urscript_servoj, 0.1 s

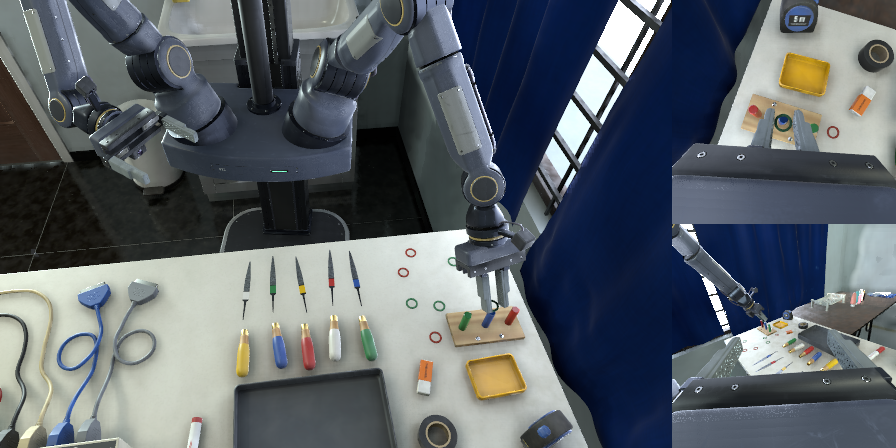R joints 18 11 2 137 90 64 26, 388 -89 1080, 48 88 -7, 88 -48 -2, 110. L joints 7 36 -35 95 53 13 120, 545 496 887, 53 21 -82, 37 -93 0, 23. Torso joints 503. Camera 981 223 1616, -64 -2 -77, -4 100 0
servoj([0.3072, 0.1845, 0.0264, 2.3934, 1.5733, 1.1151, 0.4573]) # right
rq_move(0) # right
servoj([0.1298, 0.6339, -0.6084, 1.6523, 0.9204, 0.2213, 2.0887]) # left
rq_move(201) # left
set_torso([0.503])

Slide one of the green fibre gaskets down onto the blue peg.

servoj([0.3080, 0.1841, 0.0258, 2.3941, 1.5722, 1.1162, 0.4569]) # right
servoj([0.1109, 0.6533, -0.6314, 1.6329, 0.9173, 0.2309, 2.1136]) # left
rq_move(204) # left
